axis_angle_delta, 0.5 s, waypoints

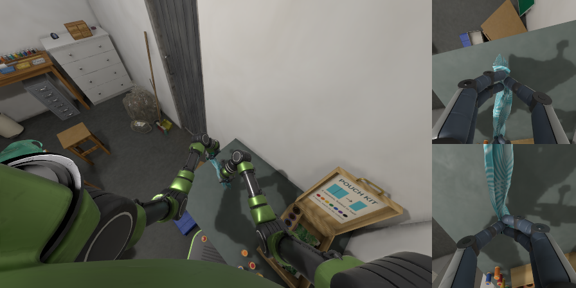R 447 28 157, 0 -1 -100, 61 -79 1, 0, tips 0 -7 144, 12 5 145, -12 5 144. L 594 144 158, 0 0 -100, 61 -79 0, 0, tips 0 8 145, 12 -5 144, -12 -6 145. Base. Camera 105 16 1016, 56 12 -82, 22 -98 0

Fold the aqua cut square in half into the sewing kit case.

right position: -6.0 4.1 0.4; rotation: 0.03 0.02 -1.00 8.6; thumb: 0.0 0.0 0.0; index: 0.0 -0.1 -0.1; middle: 0.0 -0.1 0.0
left position: -4.4 1.8 0.4; rotation: -0.01 0.00 -1.00 8.6; thumb: 0.0 -0.2 -0.1; index: 0.0 0.1 -0.1; middle: 0.0 0.2 -0.1
base: 0.0 0.0 0.0
